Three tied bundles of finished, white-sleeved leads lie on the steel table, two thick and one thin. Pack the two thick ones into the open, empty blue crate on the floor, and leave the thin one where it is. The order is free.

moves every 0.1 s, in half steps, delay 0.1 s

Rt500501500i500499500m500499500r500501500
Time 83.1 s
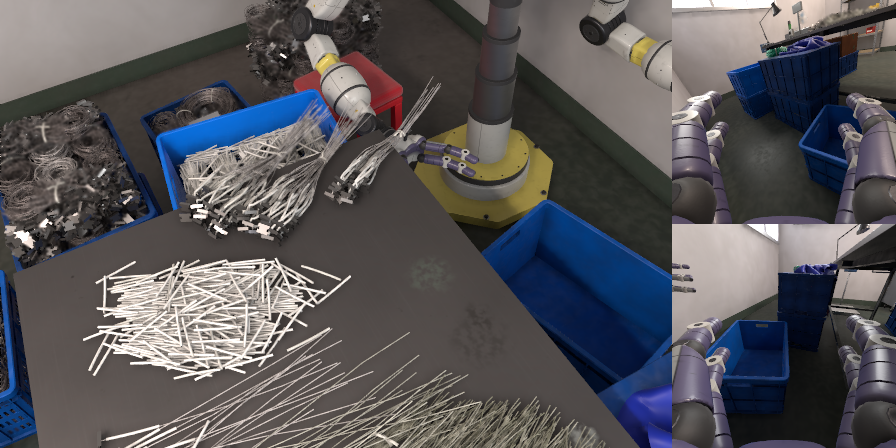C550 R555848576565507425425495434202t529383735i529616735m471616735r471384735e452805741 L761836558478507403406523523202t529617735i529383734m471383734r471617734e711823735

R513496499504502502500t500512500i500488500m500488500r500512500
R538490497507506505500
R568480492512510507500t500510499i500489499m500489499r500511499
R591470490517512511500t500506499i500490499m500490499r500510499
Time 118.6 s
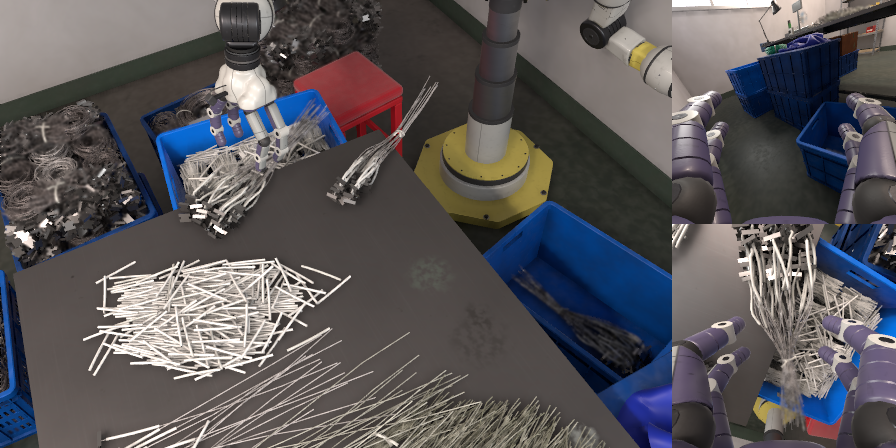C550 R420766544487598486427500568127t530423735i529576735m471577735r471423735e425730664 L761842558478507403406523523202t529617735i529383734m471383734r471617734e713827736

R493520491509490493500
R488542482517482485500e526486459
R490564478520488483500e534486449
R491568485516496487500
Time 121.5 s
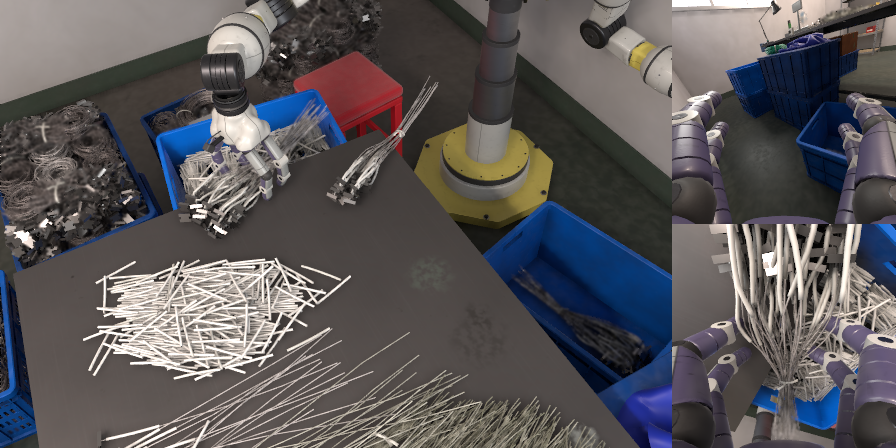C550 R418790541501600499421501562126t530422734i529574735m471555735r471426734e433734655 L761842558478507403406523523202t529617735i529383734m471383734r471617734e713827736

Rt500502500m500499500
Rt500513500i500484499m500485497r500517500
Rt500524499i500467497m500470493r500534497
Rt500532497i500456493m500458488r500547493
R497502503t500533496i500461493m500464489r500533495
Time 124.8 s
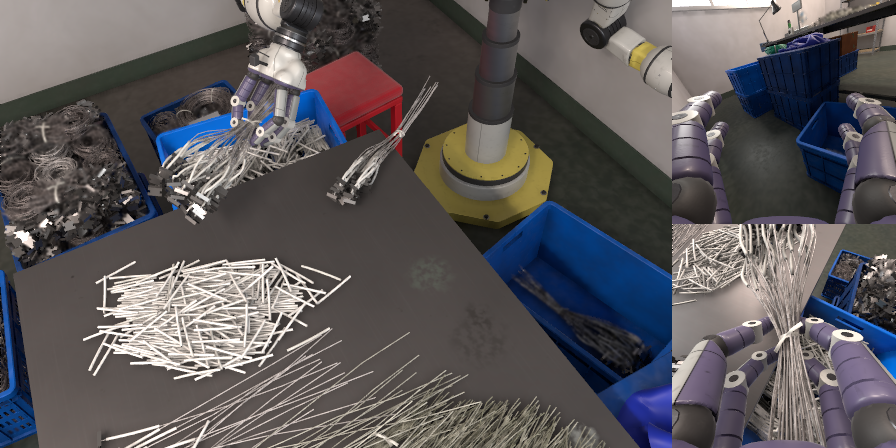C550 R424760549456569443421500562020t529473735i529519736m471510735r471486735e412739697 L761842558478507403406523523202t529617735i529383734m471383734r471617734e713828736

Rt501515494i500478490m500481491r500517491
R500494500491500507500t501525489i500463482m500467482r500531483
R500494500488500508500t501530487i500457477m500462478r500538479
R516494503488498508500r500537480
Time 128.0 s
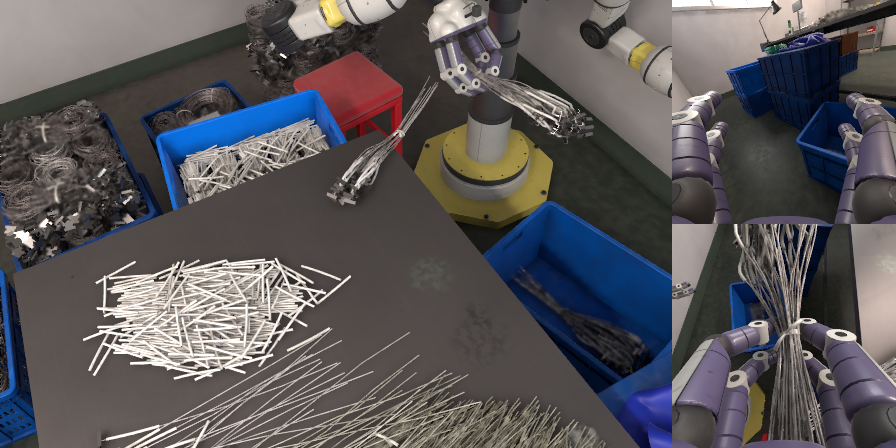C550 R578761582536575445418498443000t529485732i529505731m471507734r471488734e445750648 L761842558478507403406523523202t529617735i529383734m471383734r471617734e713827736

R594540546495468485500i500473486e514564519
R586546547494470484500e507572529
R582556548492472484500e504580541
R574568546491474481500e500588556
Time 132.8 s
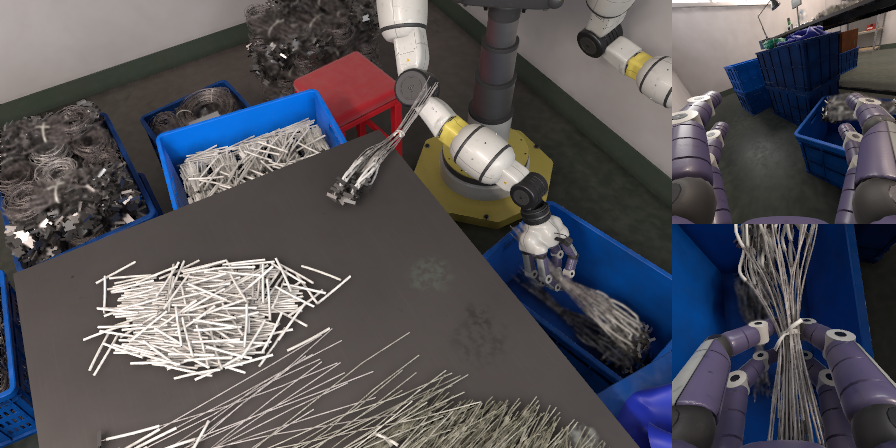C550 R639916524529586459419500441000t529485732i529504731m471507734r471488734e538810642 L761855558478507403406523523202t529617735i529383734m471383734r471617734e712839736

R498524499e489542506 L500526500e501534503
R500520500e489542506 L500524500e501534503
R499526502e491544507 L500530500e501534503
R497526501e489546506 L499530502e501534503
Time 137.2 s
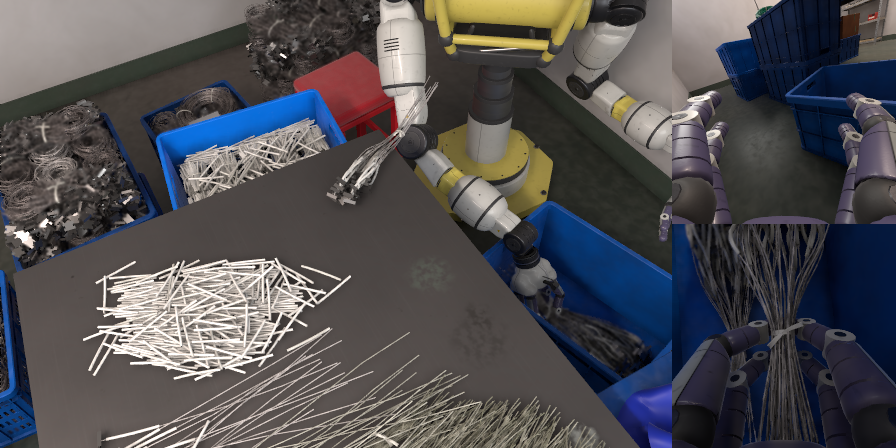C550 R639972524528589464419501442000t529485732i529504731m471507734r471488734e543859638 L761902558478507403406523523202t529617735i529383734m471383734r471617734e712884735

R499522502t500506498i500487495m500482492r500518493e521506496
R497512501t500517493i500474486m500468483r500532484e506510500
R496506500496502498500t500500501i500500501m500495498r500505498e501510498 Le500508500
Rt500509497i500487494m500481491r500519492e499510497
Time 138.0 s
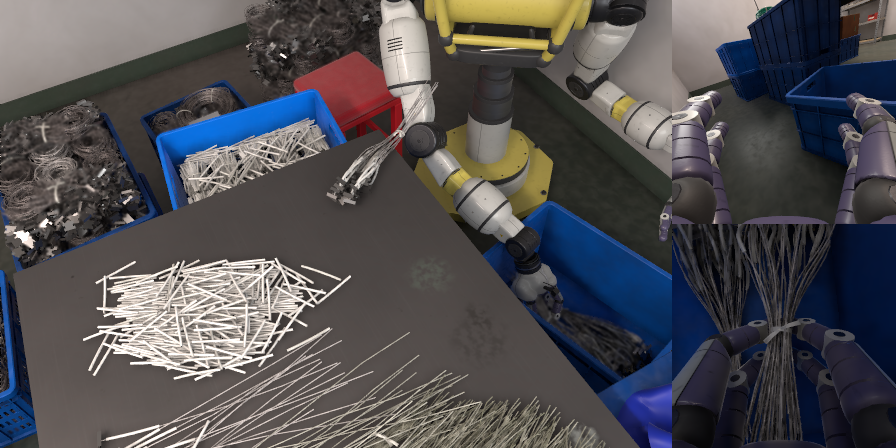C550 R638977524525590464418500443000t529484734i529504733m471508735r471488735e546859638 L761902558478507403406523523202t529617735i529383734m471383734r471617734e711885735

R500496500t500511493i500482488m500477486r500523486
R500490500502500501500t500485500i500519500m500514498r500489498
R503476499t500464501i500541502m500540500r500464500
R504470502t500466503i500541504m500537502r500465502
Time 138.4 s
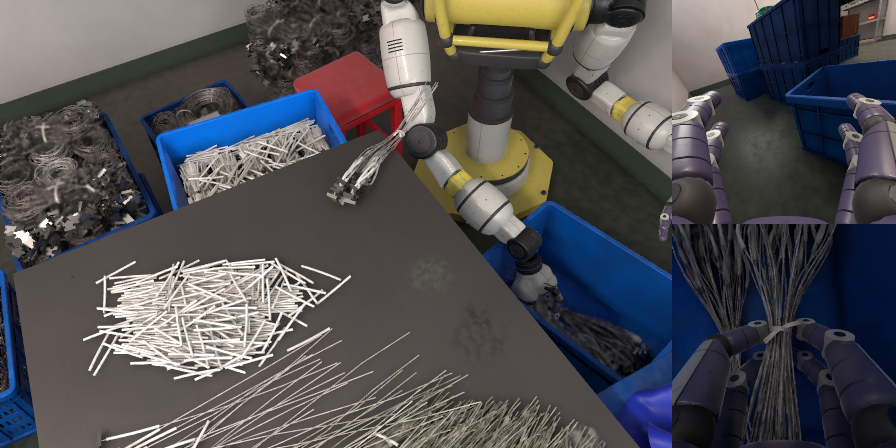C550 R638976524524591465418500442006t529478732i529509731m471511732r471485732e545859638 L761902558478507403406523523202t529617735i529383734m471383734r471617734e712885735

R507454505498500499500t500475501i500544501m500536502r500466502
R503436508498500499500t500491500i500523500
R505420509499500497500i500510500e452502495
R507410509497500497500i500499500e451498492
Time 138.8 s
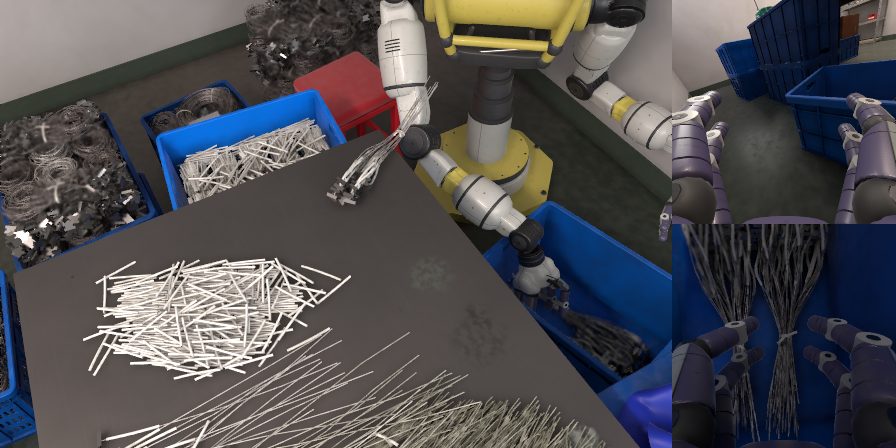C550 R639964525525590463418499443087t529445734i529558734m471553735r471446734e537861638 L761902558478507403406523523202t529617735i529383734m471383734r471617734e712885735

R508406512497500497500e454496496
R507408514498498495500e460496496
R505408513496498494500e460498498
R505406515494500493500e461498499
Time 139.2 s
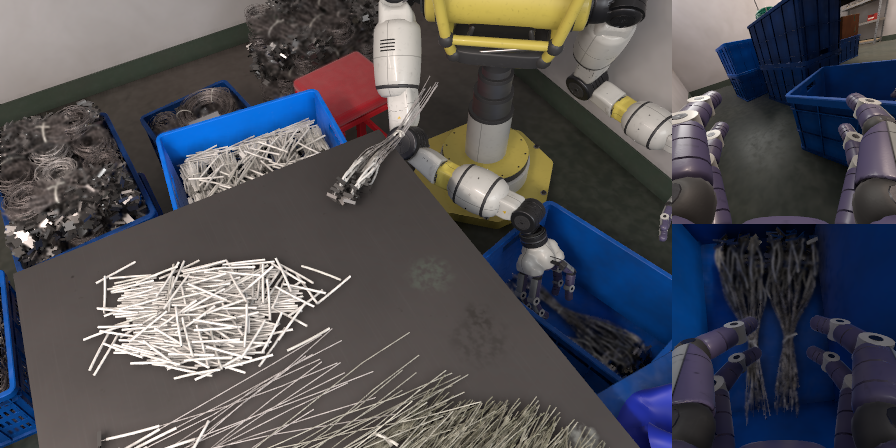C550 R641945528527588460418499443085t529445734i529556734m471554735r471445734e529861638 L761902558478507403406523523202t529617735i529383734m471383734r471617734e712885735

R504406517494500493500e463498500
R504410517494498493500e468498499
R504412517492498492500e470498500
R504410517490500494500e469498502
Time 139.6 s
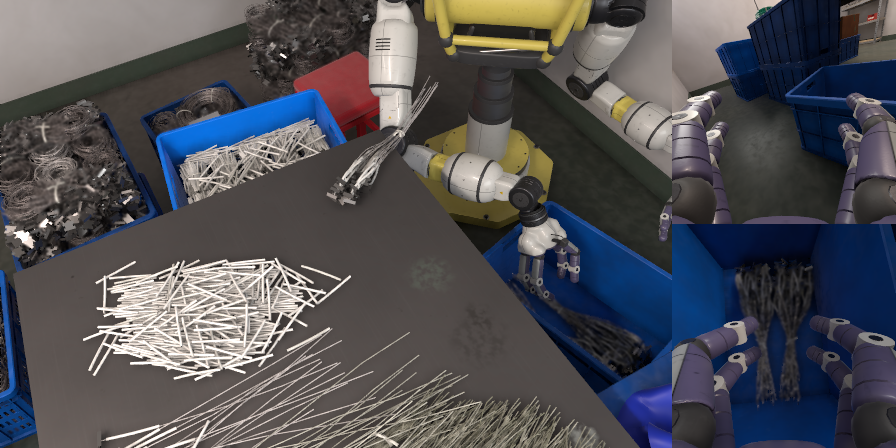C550 R642922531532583454418500442085t529445734i529556734m471554735r471445734e518861638 L761902558477507403406523523202t529617735i529383734m471383734r471617734e712885735

R503404519489500491500e469500502
R503408519489500491500e470500505
R500424515490500492500
R501436513492498494500
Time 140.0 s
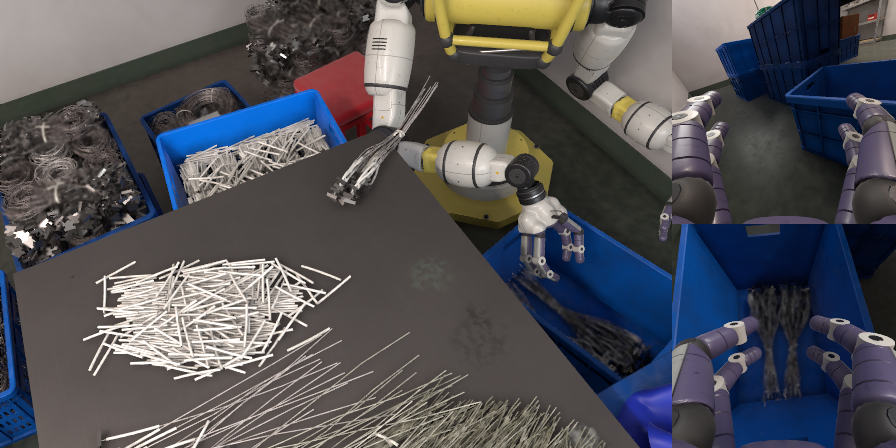C550 R643901535537576446418500443085t529445734i529556734m471554735r471445734e512861640 L761902558477507403406523523202t529617735i529383734m471383734r471617734e712885735

R501458509493500495500
R500470506495500496500
R500486504
hold
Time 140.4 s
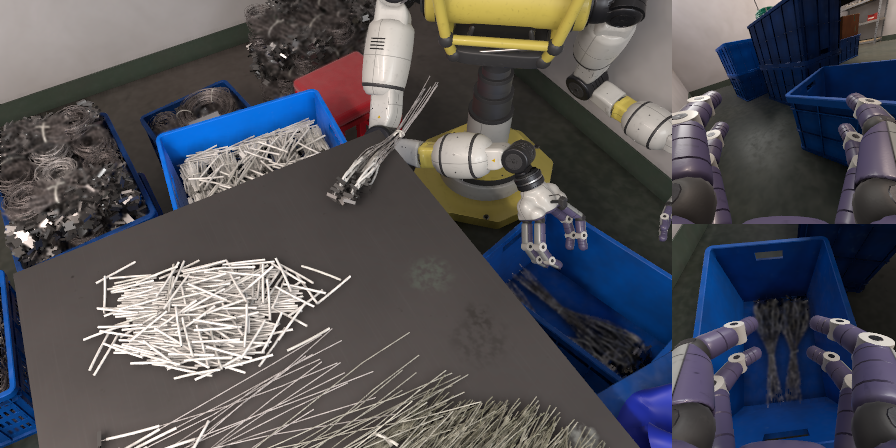C550 R643892537540572443418500442085t529445734i529556734m471554735r471445734e510862641 L761902558478507403406523523202t529617735i529383734m471383734r471617734e712885735

hold
hold
R500500500
hold
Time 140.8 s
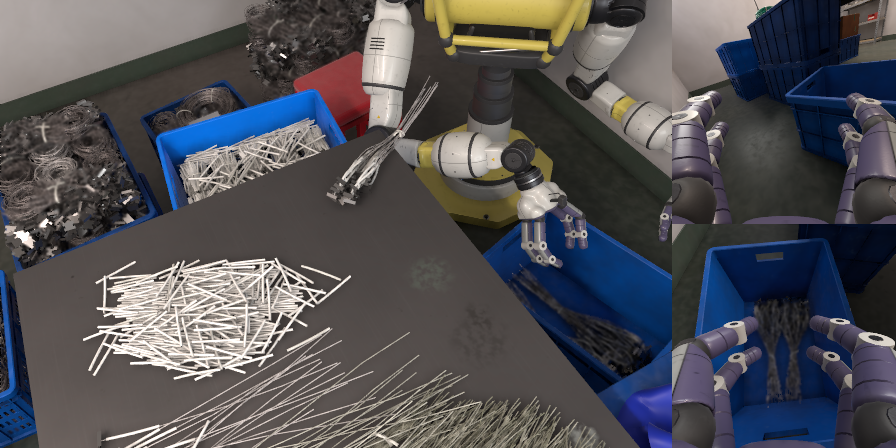C550 R643892537540572443418500442085t529445734i529556734m471554735r471445734e510862641 L761902558478507403406523523202t529617735i529383734m471383734r471617734e712885735

hold
hold
hold
hold
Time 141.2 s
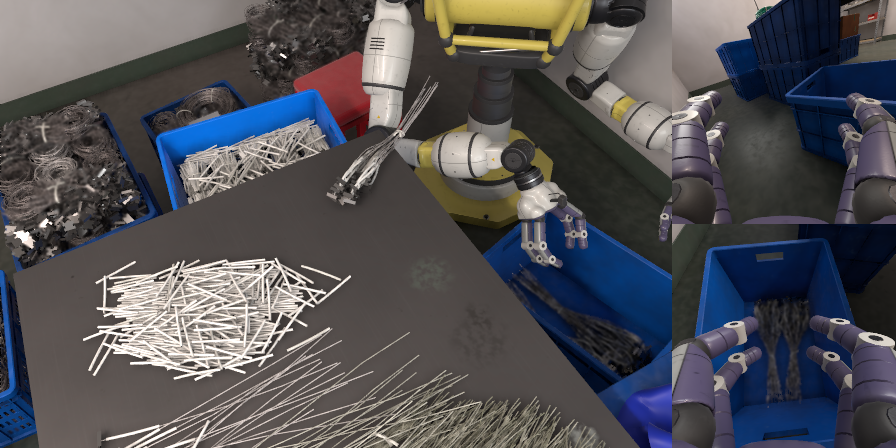C550 R643892537540572443418500442085t529445734i529556734m471554735r471445734e510862641 L761902558478507403406523523202t529617735i529383734m471383734r471617734e712885735

done
